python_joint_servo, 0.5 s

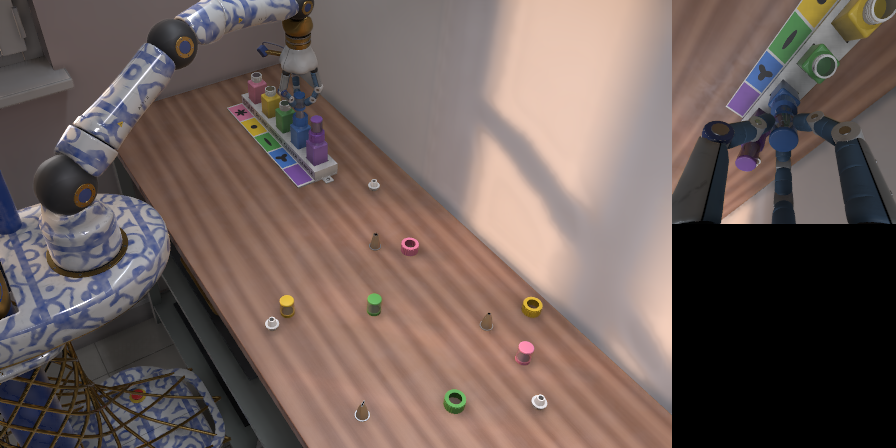R joints -23 56 -18 45 15 81 -1, 654 177 166, -1 1 -100, 98 19 -1, 23, tips 0 -19 146, 16 10 146, -18 10 146. Torso joints 577. Base. Camera -40 -1102 1110, 39 62 -69, 85 -53 1
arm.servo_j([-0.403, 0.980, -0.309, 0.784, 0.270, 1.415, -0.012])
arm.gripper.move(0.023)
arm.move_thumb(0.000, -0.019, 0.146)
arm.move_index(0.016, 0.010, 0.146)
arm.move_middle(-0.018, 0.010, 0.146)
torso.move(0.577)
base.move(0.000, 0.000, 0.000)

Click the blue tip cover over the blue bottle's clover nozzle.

arm.servo_j([-0.407, 1.002, -0.301, 0.841, 0.271, 1.336, -0.019])
arm.gripper.move(0.008)
arm.move_thumb(0.000, -0.004, 0.139)
arm.move_index(0.001, -0.001, 0.137)
arm.move_middle(-0.002, -0.001, 0.136)
